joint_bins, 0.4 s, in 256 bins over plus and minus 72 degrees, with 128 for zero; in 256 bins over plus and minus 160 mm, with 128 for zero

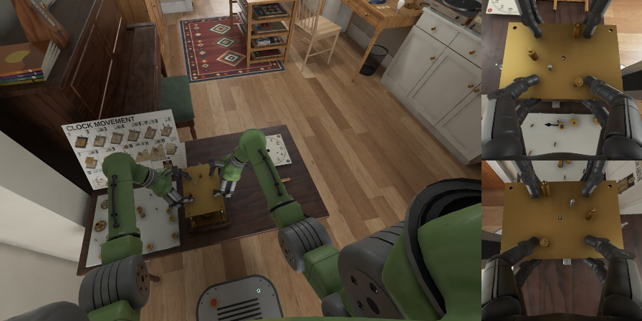R joints -9 -15 61 54 68 -115 50, 490 -10 155, 1 50 -87, 100 1 1, 70, tips 18 -43 146, 18 43 147, -18 43 146, -18 -43 146. L joints 7 -22 78 36 72 -116 34, 489 109 154, 2 -55 -84, -100 -1 -1, 70, tips 18 43 147, 18 -43 146, -18 -43 147, -18 43 146. Torso joints 802. Base. Camera 105 -14 858, 55 -12 -82, -21 -98 0

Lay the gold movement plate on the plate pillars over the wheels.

128 129 126 128 127 130 126 137 128 128 128 128 128 128 128 128 128 128 128 128 128 129 126 127 127 130 127 139 128 128 127 128 128 128 128 128 128 128 128 128 128 128 128 128
